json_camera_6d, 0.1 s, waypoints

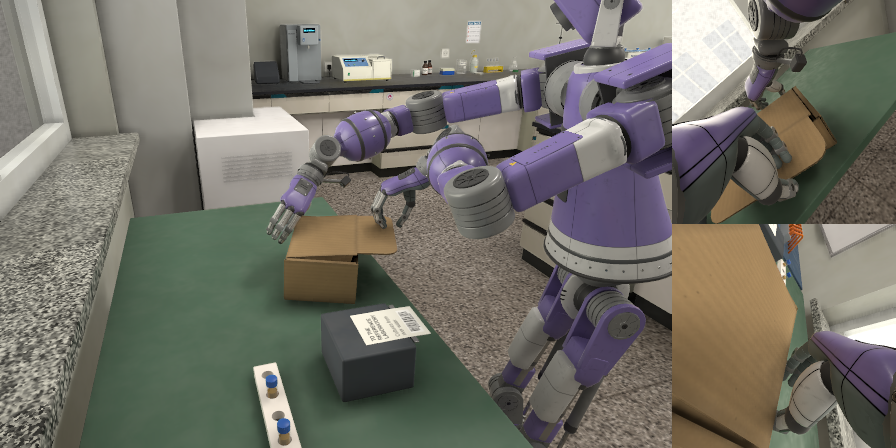R -126 21 1152, -49 79 36, -14 33 -93, 42, tips 15 19 125, 21 75 126, 4 75 125, -13 75 121. L 130 -7 1124, -11 91 39, 99 12 1, 22, tips 15 -28 124, 21 -65 125, 4 -66 126, -13 -66 122. Base. Camera 1455, -1 -92 -39
{"right": {"position": [-0.126, 0.021, 1.152], "rotation": [0.858, 0.511, 0.048, -0.145, 0.330, -0.933], "gripper": 0.042, "thumb": [0.015, 0.019, 0.125], "index": [0.021, 0.075, 0.126], "middle": [0.004, 0.075, 0.125], "ring": [-0.013, 0.075, 0.121]}, "left": {"position": [0.130, -0.007, 1.124], "rotation": [0.035, -0.388, 0.921, 0.993, 0.117, 0.012], "gripper": 0.022, "thumb": [0.015, -0.028, 0.124], "index": [0.021, -0.065, 0.125], "middle": [0.004, -0.066, 0.126], "ring": [-0.013, -0.066, 0.122]}, "base": [0.000, 0.000, 0.000]}

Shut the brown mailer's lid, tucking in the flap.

{"right": {"position": [-0.122, 0.011, 1.149], "rotation": [0.727, 0.676, 0.121, -0.130, 0.308, -0.942], "gripper": 0.041, "thumb": [0.015, 0.019, 0.125], "index": [0.021, 0.074, 0.126], "middle": [0.004, 0.075, 0.125], "ring": [-0.013, 0.075, 0.122]}, "left": {"position": [0.130, -0.008, 1.124], "rotation": [0.036, -0.388, 0.921, 0.993, 0.117, 0.011], "gripper": 0.022, "thumb": [0.015, -0.029, 0.124], "index": [0.021, -0.064, 0.125], "middle": [0.005, -0.066, 0.125], "ring": [-0.013, -0.066, 0.122]}, "base": [0.000, 0.000, 0.000]}
